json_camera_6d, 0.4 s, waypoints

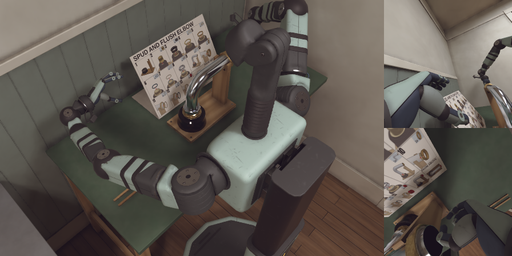R 170 -286 1522, -62 79 -4, 33 30 90, 8, tips 15 25 91, 15 54 92, 5 37 62, -8 33 55. L -264 -144 1319, 84 -7 54, -4 98 19, 76, tips 13 5 104, 18 -84 106, 3 -83 105, -10 -83 102. Base. Camera 2013, 0 -62 -79
{"right": {"position": [0.170, -0.286, 1.522], "rotation": [-0.715, -0.543, 0.440, 0.326, 0.297, 0.897], "gripper": 0.008, "thumb": [0.015, 0.025, 0.091], "index": [0.015, 0.054, 0.092], "middle": [0.005, 0.037, 0.062], "ring": [-0.008, 0.033, 0.055]}, "left": {"position": [-0.264, -0.144, 1.319], "rotation": [0.547, 0.184, -0.817, -0.044, 0.980, 0.192], "gripper": 0.076, "thumb": [0.013, 0.005, 0.104], "index": [0.018, -0.084, 0.106], "middle": [0.003, -0.083, 0.105], "ring": [-0.010, -0.083, 0.102]}, "base": [0.000, 0.000, 0.000]}

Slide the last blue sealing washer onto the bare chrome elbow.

{"right": {"position": [0.296, -0.304, 1.599], "rotation": [-0.812, -0.488, 0.320, 0.382, -0.029, 0.924], "gripper": 0.009, "thumb": [0.015, 0.024, 0.091], "index": [0.015, 0.055, 0.092], "middle": [0.005, 0.037, 0.062], "ring": [-0.008, 0.033, 0.055]}, "left": {"position": [-0.263, -0.145, 1.319], "rotation": [0.546, 0.185, -0.817, -0.043, 0.980, 0.193], "gripper": 0.077, "thumb": [0.013, 0.005, 0.104], "index": [0.018, -0.083, 0.105], "middle": [0.003, -0.083, 0.105], "ring": [-0.010, -0.083, 0.102]}, "base": [0.000, 0.000, 0.000]}
